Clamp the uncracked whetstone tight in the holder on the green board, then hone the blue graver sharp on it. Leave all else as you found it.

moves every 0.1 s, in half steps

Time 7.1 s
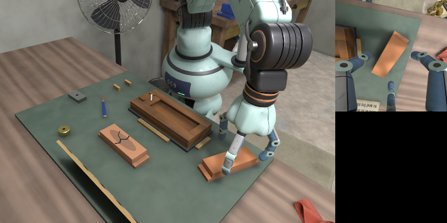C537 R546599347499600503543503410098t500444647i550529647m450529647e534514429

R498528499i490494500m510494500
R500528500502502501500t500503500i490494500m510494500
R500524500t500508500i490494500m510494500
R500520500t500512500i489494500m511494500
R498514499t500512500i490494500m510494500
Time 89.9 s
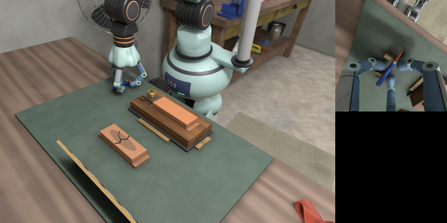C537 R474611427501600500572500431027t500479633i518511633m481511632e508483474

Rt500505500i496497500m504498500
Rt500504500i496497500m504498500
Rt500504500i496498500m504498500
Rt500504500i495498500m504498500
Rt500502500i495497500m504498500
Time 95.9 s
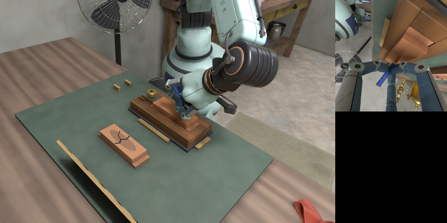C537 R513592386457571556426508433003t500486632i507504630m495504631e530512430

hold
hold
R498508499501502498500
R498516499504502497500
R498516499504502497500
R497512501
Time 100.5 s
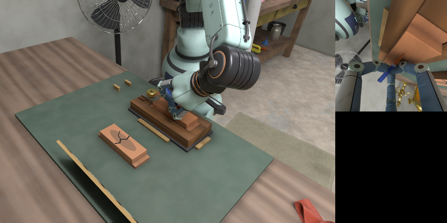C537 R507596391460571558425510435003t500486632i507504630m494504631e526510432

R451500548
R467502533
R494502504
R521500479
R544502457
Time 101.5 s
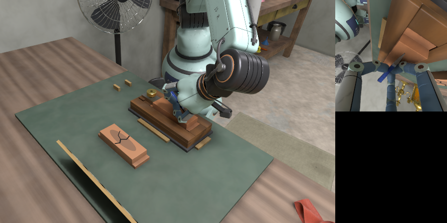C537 R511596387460571558424510435003t500486632i507504630m495504631e528514429

R457502540
R444502553
R450502550
R467502533
R494502504
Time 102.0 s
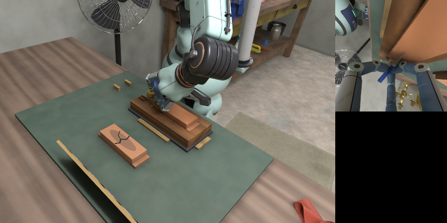C537 R500596398460571558425510435003t500486632i507503630m495504631e522505436

R521502479
R544502457i496490495
R556502447
R551502453
R538502465
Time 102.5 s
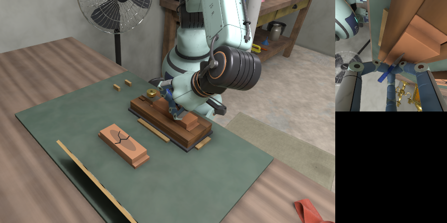C537 R509596389460571558424510435003t500486632i507503630m495504631e528513430

R523502480
hold
hold
hold
R488502512
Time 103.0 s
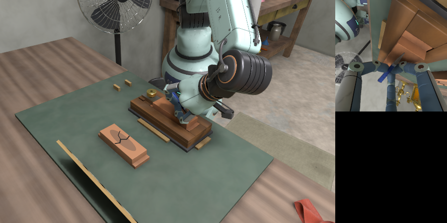C537 R512596386460571558424510435003t500486632i507503630m495504631e529515428

R472502527
R456502543
R445502552
R451502548
R467502533
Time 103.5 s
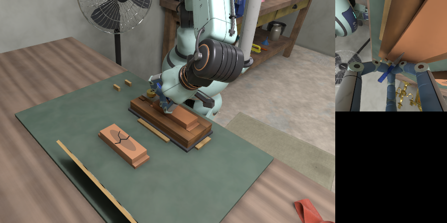C537 R501596396460571558425510435003t500486632i507503630m495503631e523506435

R493502506
R521502479
R544502457
R556502447t499519484i497489496m511485487
R551502453
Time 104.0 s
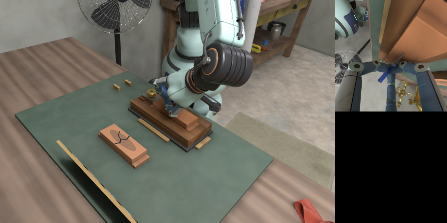C537 R507596390460571558424510435003t500486632i507503630m495504631e526511431

R538502467
R510502493
R481502518
R456502541
R445502552
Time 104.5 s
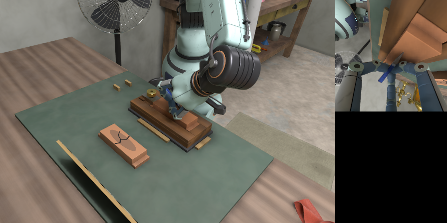C537 R508596390460571558424510435003t500486632i507503630m495504631e526510432

R451502548
R467502533
R493502506
R521502479
R544502457
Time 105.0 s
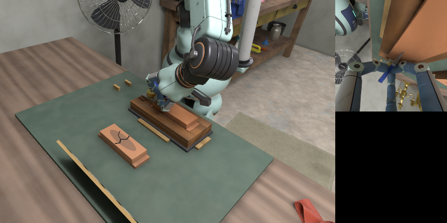C537 R500596397460571558424510435003t500486632i508503630m495504631e523507435

R557502445
R551502451
R538502467
R509502495
R480502519
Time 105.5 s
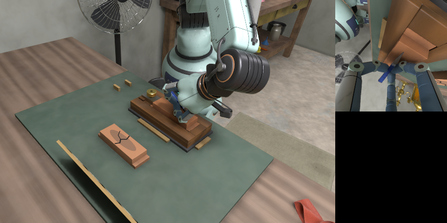C537 R511596387460571558424510435003t500486632i508503630m495504631e528513429

R457502540
R445502552
R451502548
R467502533
R495502506
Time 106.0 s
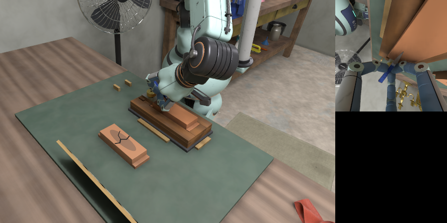C537 R500596398460571558425510435003t500486632i508503630m495504631e522505436

R521502479
R545502455
R557502445
R551502451
R538502467
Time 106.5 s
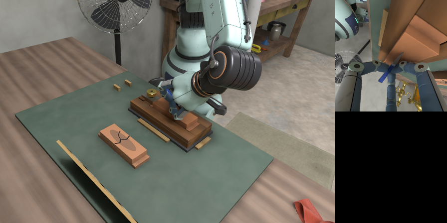C537 R510596388460571558424510435003t500486632i508503631m495504631e528513430

R509502495
R480502519
R457502540
R445502552
R451502548t499519483m510485487
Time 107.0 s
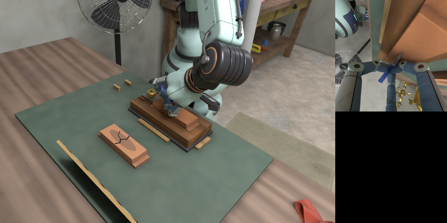C537 R504596394460571558425510435003t500486632i508503630m495504631e524508434

R467502533
R493502506
R521502479
R544502457
R558502446
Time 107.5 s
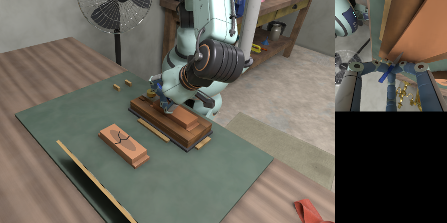C537 R504596394460571558424510435003t500486632i508503631m495504631e525508433

R551502451
R536502466
R508502493
R483502518
R458502542
